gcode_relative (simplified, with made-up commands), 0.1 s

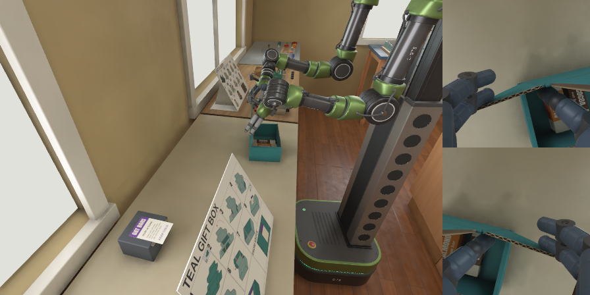R 537 -126 1038, 45 14 -88, 30 -95 0, 46, tips 0 -32 145, 12 31 146, -12 32 147. L 539 128 1039, 45 -15 -88, -32 -95 0, 46, tips 0 32 146, 12 -30 147, -12 -32 147. Base. Camera 559 1032 1554, 10 -82 -57, -99 -11 -3

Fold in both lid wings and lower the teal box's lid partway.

T1 G91 G1 X-2.4 Y2.9 Z-0.2 A1.2 B0.1 C-4.7 S45.9
T2 G91 G1 X-2.9 Y-2.4 Z-0.2 A-1.1 B0.4 C4.6 S45.6
